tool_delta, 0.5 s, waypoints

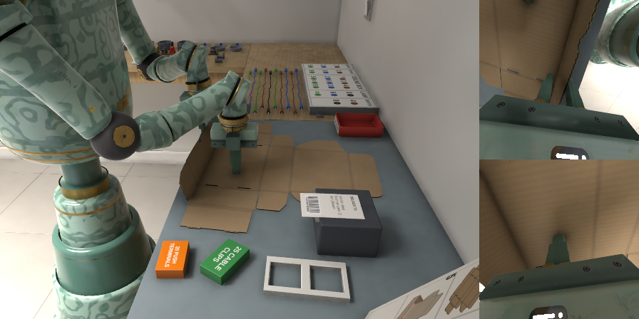R -17 503 822, 2 100 0, 100 -2 -9, 0. L -90 461 952, 16 99 -3, -98 17 14, 24. Base. Camera 518, -1 50 87, 100 2 0

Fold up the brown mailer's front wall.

R500497507501500500500 L500500512481500499486 B500500500
